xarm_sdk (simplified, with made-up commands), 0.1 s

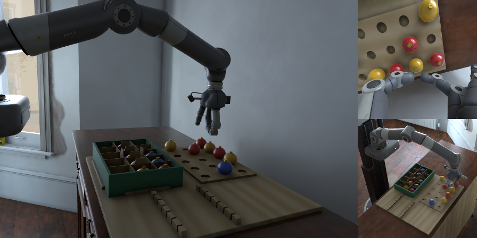R 795 53 1051, 0 4 -100, 29 96 4, 13, tips 0 -19 158, 30 124 157, 0 17 160, -30 125 156. Base. Camera 261 -821 1277, 40 90 -17, 91 -40 5
arm.set_servo_cartesian([795.1, 53.4, 1050.7, 177.7, -0.4, 163.1])
arm.set_gripper_position(70)
arm.move_thumb(0.0, -19.3, 157.9)
arm.move_index(30.3, 124.5, 156.8)
arm.move_middle(0.0, 16.5, 160.1)
arm.move_ring(-30.3, 125.2, 156.3)
base.move(0.0, 0.0, 0.0)

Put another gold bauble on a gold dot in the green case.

arm.set_servo_cartesian([794.9, 53.1, 1051.0, 177.6, -0.1, 163.1])
arm.set_gripper_position(71)
arm.move_thumb(0.0, -19.4, 158.0)
arm.move_index(30.3, 124.6, 156.7)
arm.move_middle(0.0, 16.7, 160.0)
arm.move_ring(-30.3, 125.3, 156.2)
base.move(0.2, 0.0, 0.0)
